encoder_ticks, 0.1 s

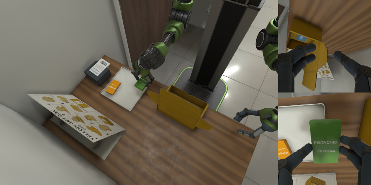R joints -8 9 97 -41 -103 -93, 529 -232 127, 6 1 -100, -2 100 1, 51, tips 0 -32 145, 12 37 146, -12 35 147. L joints 25 -2 113 31 -66 -163, 536 272 200, 30 -58 -75, 89 46 0, 35, tips 0 27 145, 12 -25 146, -12 -26 147. Torso joints 775. Base. Camera 930 103 979, -34 -32 -88, -55 83 -9
1962,2151,3152,1581,871,985,51,0,-32,145,12,37,146,-12,35,147,2329,2023,3337,2405,1301,193,35,0,27,145,12,-25,146,-12,-26,147,775,0,0,2048

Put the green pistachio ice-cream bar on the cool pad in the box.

1884,2094,3232,1582,824,1033,36,0,-25,144,12,34,146,-12,24,145,2329,2024,3336,2405,1302,194,35,0,27,145,12,-25,146,-12,-26,147,775,0,0,2048
